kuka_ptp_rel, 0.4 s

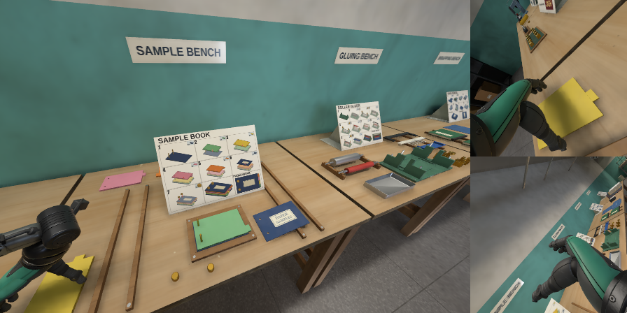R joints 45 78 66 144 81 -104 123, 202 -319 1459, 90 44 8, 41 -89 20, 96, tips 15 -12 123, 21 106 124, 4 106 125, -13 107 122, -28 104 102. L joints 86 80 -102 120 60 -107 143, 335 419 859, -12 -1 -99, 22 -98 -2, 96, tips 15 19 119, 21 -113 120, 4 -114 121, -13 -114 117, -29 -111 98. Torso joints 262. Base. Camera 139 -9 1338, 85 -9 -53, -10 -100 1

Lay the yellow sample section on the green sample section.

L: PTP_REL {A1 -1.14, A2 -1.14, A3 -0.46, A4 -1.41, A5 -0.39, A6 0.99, A7 0.30}
